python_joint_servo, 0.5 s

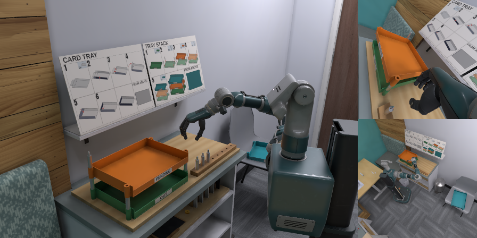R joints 56 100 -35 125 98 -57 13, 434 -313 992, 17 6 -98, 93 31 18, 34, tips 15 22 124, 21 71 125, 4 71 125, -13 72 122, -27 74 109. Torso joints 542. Base. Camera 172 913 1566, 23 -90 -36, -97 -25 0
arm.servo_j([0.975, 1.754, -0.612, 2.178, 1.705, -0.996, 0.223])
arm.gripper.move(0.034)
arm.move_thumb(0.015, 0.022, 0.124)
arm.move_index(0.021, 0.071, 0.125)
arm.move_middle(0.004, 0.071, 0.125)
arm.move_ring(-0.013, 0.072, 0.122)
arm.move_little(-0.027, 0.074, 0.109)
torso.move(0.542)
base.move(0.000, 0.000, 0.000)

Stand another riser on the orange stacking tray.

arm.servo_j([1.180, 2.077, -1.097, 2.152, 2.158, -0.785, -0.491])
arm.move_middle(0.004, 0.072, 0.125)
